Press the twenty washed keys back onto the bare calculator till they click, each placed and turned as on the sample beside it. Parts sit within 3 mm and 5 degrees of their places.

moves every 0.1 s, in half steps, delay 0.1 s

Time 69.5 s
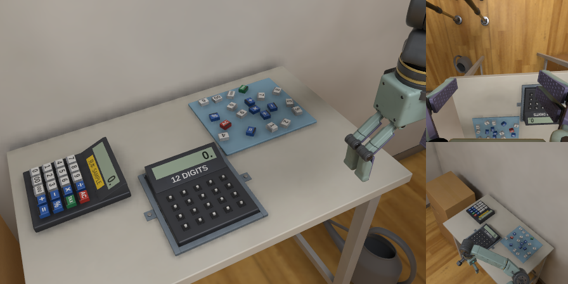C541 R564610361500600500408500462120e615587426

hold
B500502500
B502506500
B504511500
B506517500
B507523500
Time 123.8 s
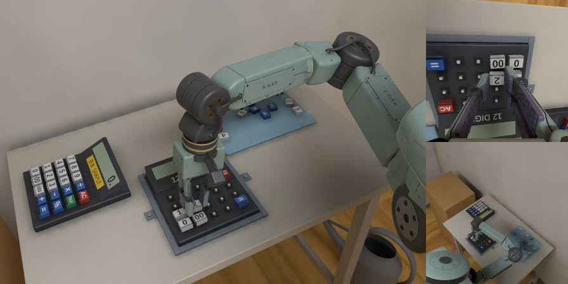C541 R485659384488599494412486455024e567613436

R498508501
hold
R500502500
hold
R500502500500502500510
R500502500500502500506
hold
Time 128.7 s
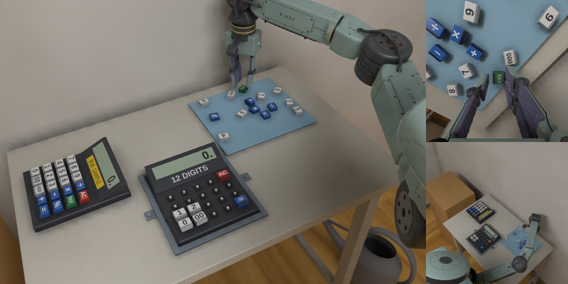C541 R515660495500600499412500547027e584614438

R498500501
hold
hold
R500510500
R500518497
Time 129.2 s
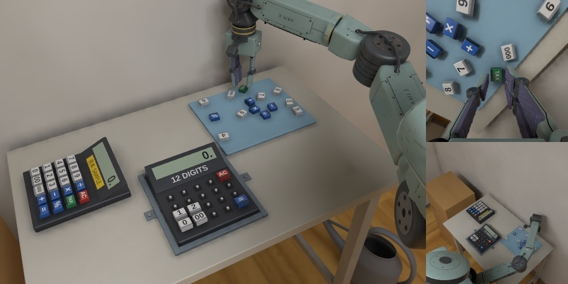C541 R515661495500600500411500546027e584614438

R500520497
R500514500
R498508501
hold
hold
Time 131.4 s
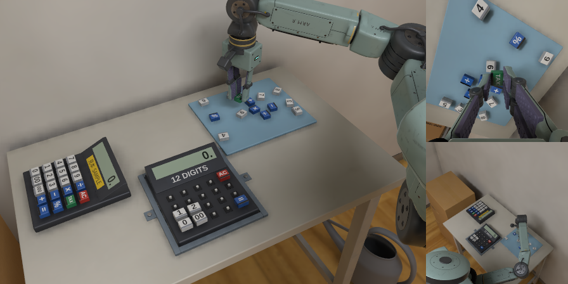C541 R511653461496600505424494565020e599609436

R481502356501526504500
R481502356501526504500
R481502356503528505500
R480502355503528505500
R479502360502526503500
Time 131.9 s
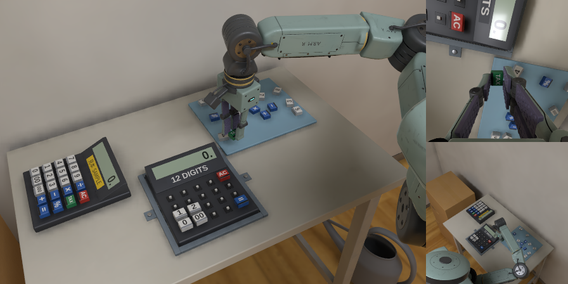C541 R506653425494599510442488581020e598602434

R481504369502524503500
R484510391501520502500e447486501
R489518419500516503500e451518510
R492524454e466532514
R496526481498504501500e481524508
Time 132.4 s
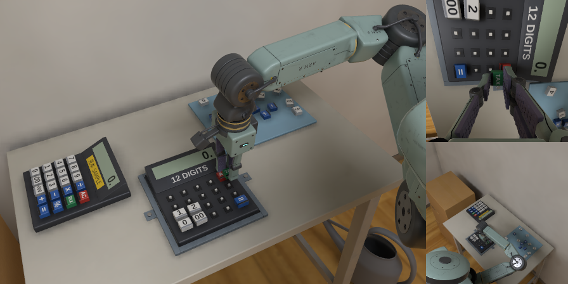C541 R503656400494599513455486588020e586601435

R499518496e495512503
hold
R500502500
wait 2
R500504500
R502510499
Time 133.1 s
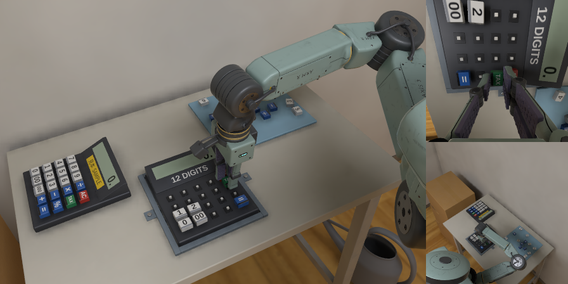C541 R503659400494599513456486589020e586602435

hold
hold
hold
R499500498
hold
hold
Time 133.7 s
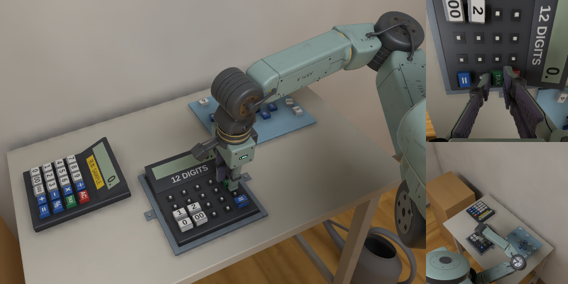C541 R503660399494599513456486589020e586603435

hold
R500500500500500500510
R500500500500500500506
hold
hold
hold
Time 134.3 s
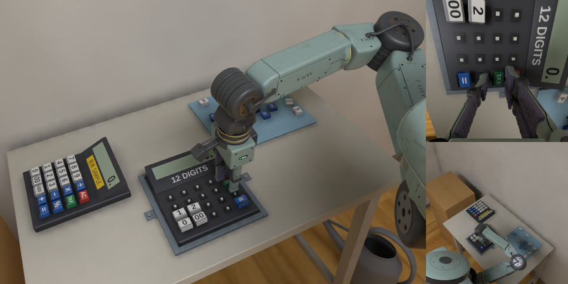C541 R503660399494599513456486589026e586603435

hold
R500490500492500496500
R500482500484500492500
R506486491477500489500
R511496480476500487500
R509506481484500492500
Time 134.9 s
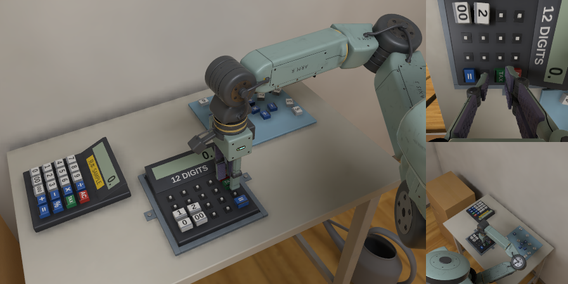C541 R504658397502600497456503590026e585605436

R505510489
R502516496
R500518500
R500522500499500498500
R500526500
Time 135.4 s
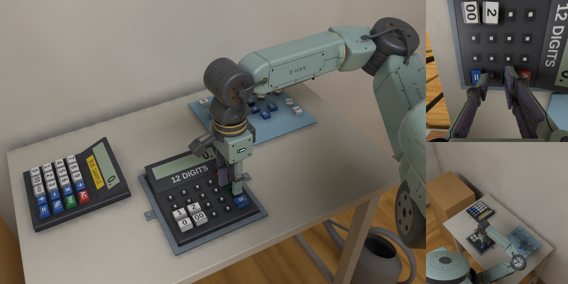C541 R504659396502600497456503590026e585606437

R502526499
R502526499
hold
hold
R503504498500500500504
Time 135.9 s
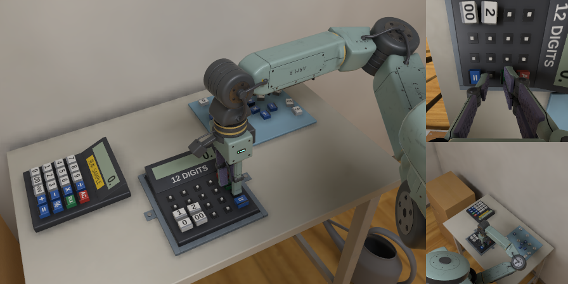C541 R504660397501600498456502590026e585606437

R504484502504500502500
R510472525
R519468551501502502500
R532482583500506500500
R541494606500506500500
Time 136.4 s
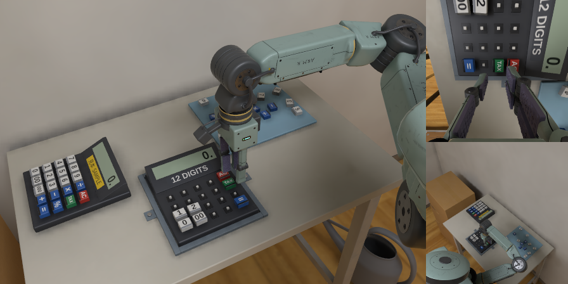C541 R508654406499600500457499590031e593605436

R548500623499508498500
R550500629500508500500
R550500633502508499500
R551500631502508499500e550490484
R551500631502508499500e542482483
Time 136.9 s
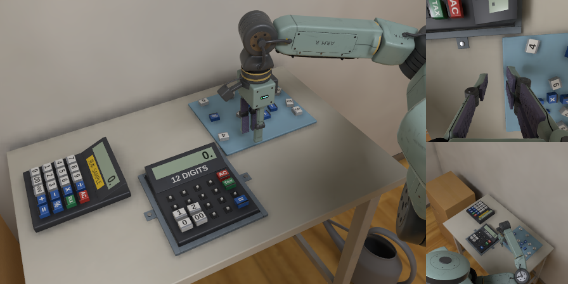C541 R521654439500600499464501593031e610609434

R552502632503508500500
R549512627503508500500
R541524613502506499500
R531528586502504499500
R523528560
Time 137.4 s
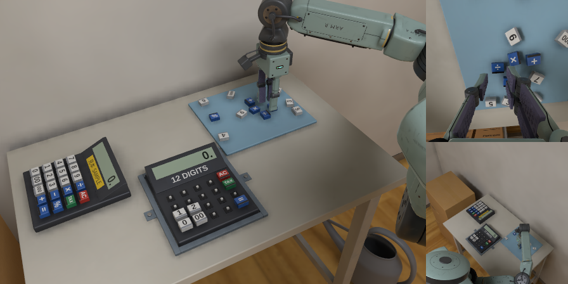C541 R533659470500600499469501595031e614611433

R509516530504502499500
hold
hold
R499500498
R500502500
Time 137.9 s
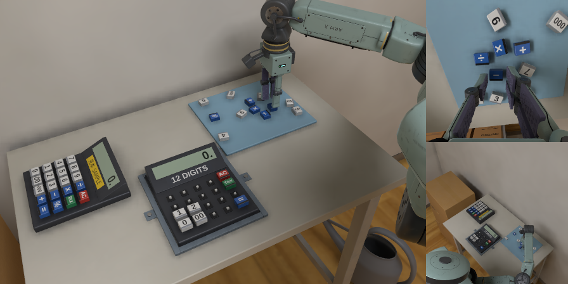C541 R534660472500600501470500595031e614612433

R500512497
R500520497
R500520497
R502514499
R500508500
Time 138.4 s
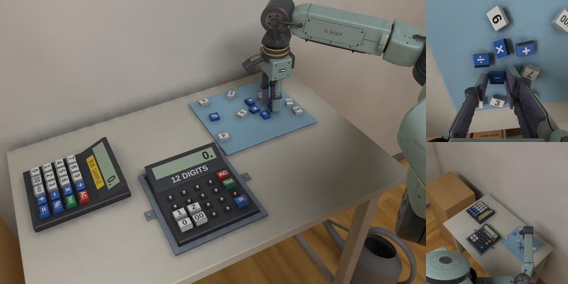C541 R534664472500600501470500595031e615614433

hold
hold
hold
R500500500498500501490
hold
R500500500500500500500
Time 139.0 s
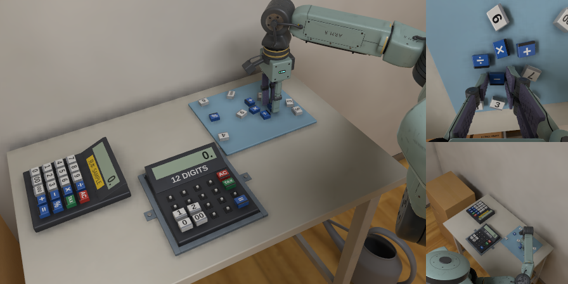C541 R534664472500600500470500595025e615614433

R500500500500500500493
hold
hold
R500490500
R499474498
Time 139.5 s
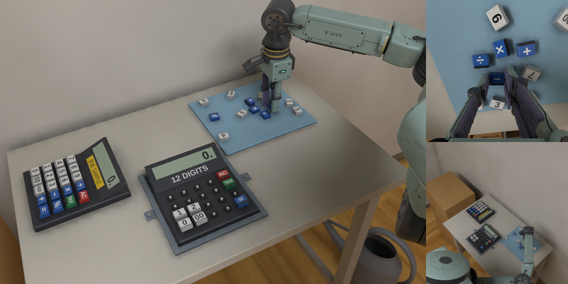C541 R534664472500600500470500595024e615614433

R495456486502506499500
R486446466503516500500
R474452440503530500500
R463474413503542500500
R452494394506552501500
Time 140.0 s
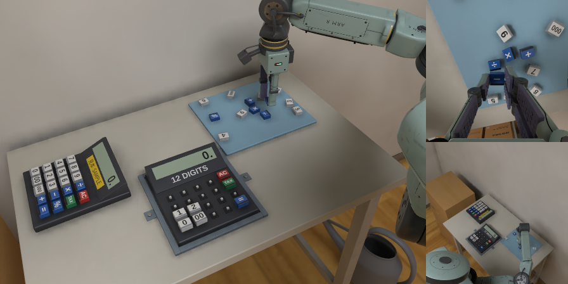C541 R529653461500600503489497599024e614606431

R448502382506558501500
R447500381504560499500
R446500379504560499500
R444502376504560499500e431480510
R446502379505560497500e422492514
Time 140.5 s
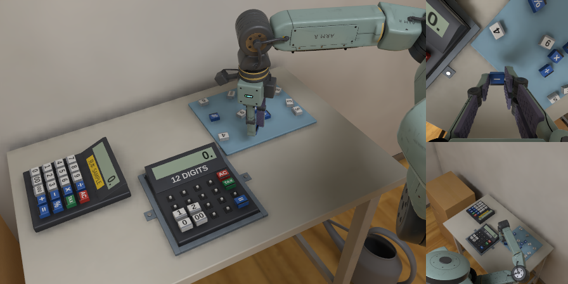C541 R514653427504600508545491589024e603596431

R446502379503562498500e406502515
R446500379505562497500e397484504
R448500385505558497500e392490500
R450504388504556495500e389496495
R458510410500546497500e410498490
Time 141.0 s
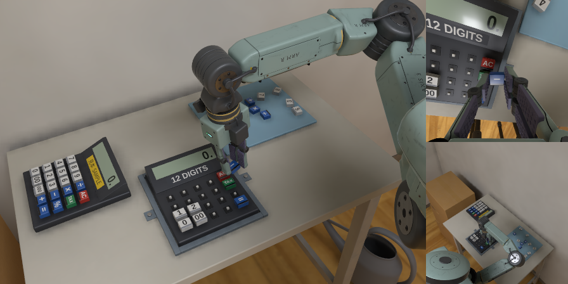C541 R501654397512599509582485555024e577594432

R470518433500534497500e433504491
R482522461500522500500e458520500
R491524484e480534509
R498518497e493528510
R500510500500500500500
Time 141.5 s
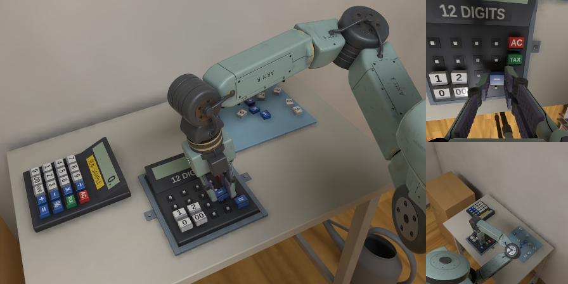C541 R497659390514599507588484544024e566599432

hold
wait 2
R500504500
R498508501
hold
hold
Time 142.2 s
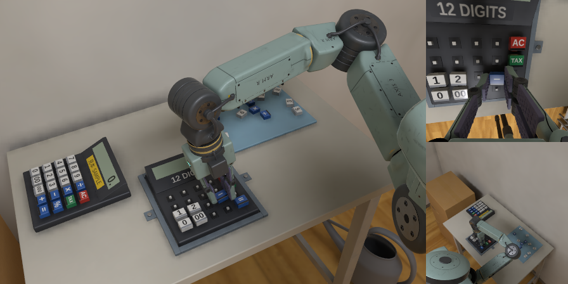C541 R497660390514599507588484544024e566600432

hold
R501500502500500500510
R501500502500500500507
hold
hold
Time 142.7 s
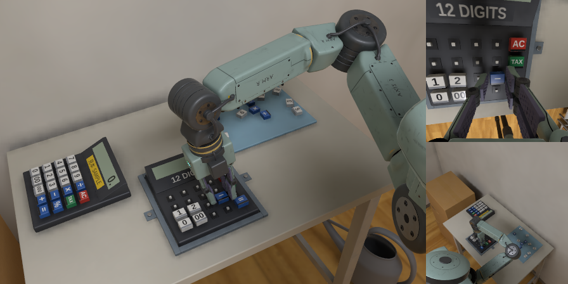C541 R497660390514599507588484544031e566600433

hold
hold
R502490499496500508500
R500482500492500516500
R488486494487500526500
R476498487485500528500
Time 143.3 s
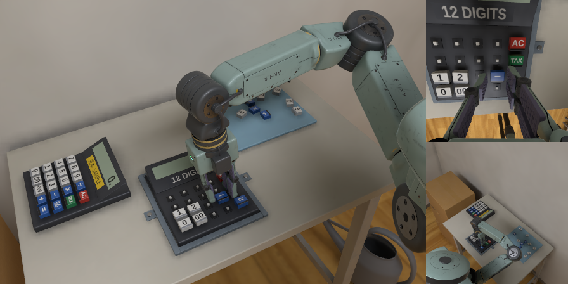C541 R497658390504600502589496544031e572601434

R478506486491500519500
R488508494
R498514497498500501500
R500518500
R500524500
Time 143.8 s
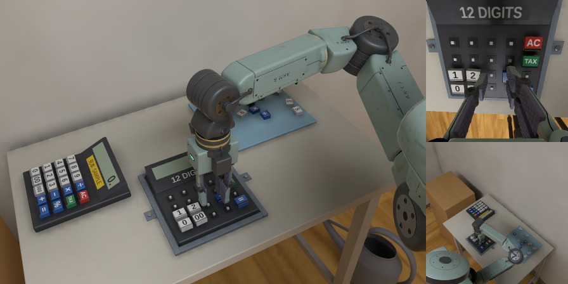C541 R494659388495600498589505544031e574605436

R500526500
R500528500
hold
hold
R499504498500500497495
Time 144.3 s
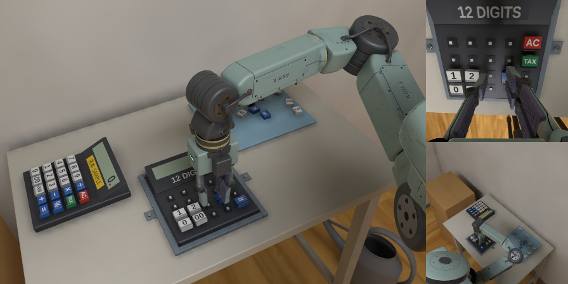C541 R494659388496600499589504544031e573604435

R500486503503500493500
R506472523501504494500
R516468547499508498500
R527482576500512500500e561510510
R534494601500516500500
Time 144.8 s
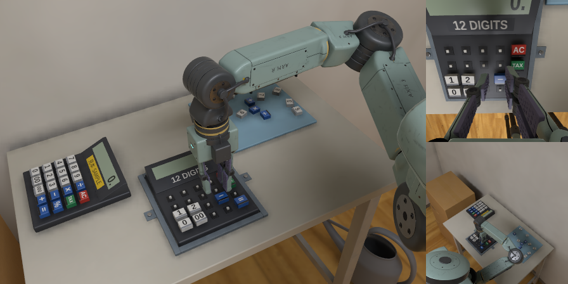C541 R497654397500600500592500540027e578602435

R540500616500518500500
R541500620500518500500
R542500625502518499500
R543500626502520499500
R542500625501520502500
